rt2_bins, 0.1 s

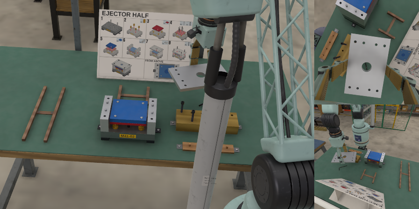R 720 152 157, 2 2 -100, 94 34 2, 139. Base. Camera -619 326 1069, 78 -1 -63, 3 -100 5

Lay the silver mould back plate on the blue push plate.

0 118 143 127 128 128 123 70 128 128 128
